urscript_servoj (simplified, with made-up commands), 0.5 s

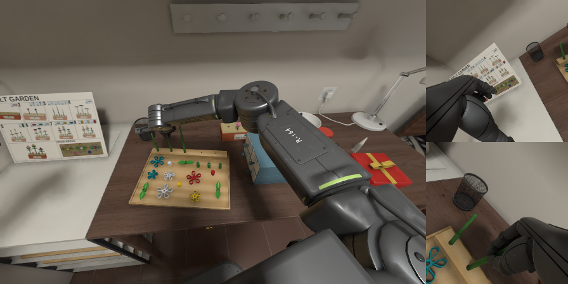R joints 94 10 -111 72 61 -62 84, 644 -12 126, 0 0 -100, 99 -16 0, 0, tips 13 34 104, 20 43 105, 4 49 105, -8 34 49, -17 32 45. L joints 156 77 -132 119 88 -74 40, 459 337 353, 0 0 -100, -100 0 0, 81, tips 13 10 103, 18 -89 104, 3 -90 105, -11 -90 102, -24 -88 86. Torso joints 671. Base. Head -21 46. Camera 129 -27 592, 65 -25 -72, -35 -93 0
right: servoj([1.6367, 0.1702, -1.9429, 1.2499, 1.0651, -1.0888, 1.4734])
right: rq_move(255)
right: set_thumb([0.013, 0.034, 0.104])
right: set_index([0.020, 0.043, 0.105])
right: set_middle([0.004, 0.049, 0.105])
right: set_ring([-0.008, 0.034, 0.049])
right: set_little([-0.017, 0.032, 0.045])
left: servoj([2.7151, 1.3504, -2.3109, 2.0799, 1.5398, -1.2999, 0.6952])
left: rq_move(0)
left: set_thumb([0.013, 0.010, 0.103])
left: set_index([0.018, -0.089, 0.104])
left: set_middle([0.003, -0.090, 0.105])
left: set_ring([-0.011, -0.090, 0.102])
left: set_little([-0.024, -0.088, 0.086])
set_torso([0.671])
set_base([0.000, 0.000, 0.0000])
set_head([-0.3628, 0.7997])

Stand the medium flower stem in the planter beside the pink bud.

right: servoj([1.7084, 0.2592, -1.9272, 1.2543, 1.1503, -1.0690, 1.3339])
right: set_thumb([0.013, 0.042, 0.101])
right: set_index([0.019, 0.040, 0.104])
right: set_middle([0.004, 0.044, 0.104])
right: set_ring([-0.008, 0.035, 0.048])
left: servoj([2.7129, 1.3510, -2.3127, 2.0831, 1.5360, -1.2972, 0.6983])
set_torso([0.673])
set_base([0.000, 0.000, 0.0005])
